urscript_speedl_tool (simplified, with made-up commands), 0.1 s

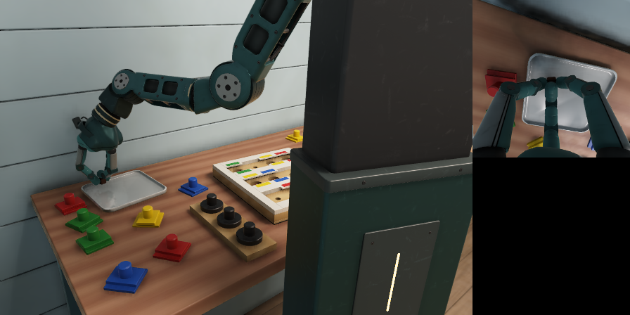R -330 377 801, -11 99 8, 91 7 41, 11, tips 0 -15 152, 14 8 152, 9 -5 135. Base. Camera 411, 0 37 93, 100 0 0

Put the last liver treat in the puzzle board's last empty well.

speedl(in_tool([-0.056, 0.208, -0.068, -0.14, -0.10, 0.26]), a=5)
rq_move(255)
set_thumb([0.000, 0.000, 0.000])
set_index([0.000, 0.000, 0.000])
set_middle([0.000, 0.000, 0.000])
set_base([0.000, 0.000, 0.00])
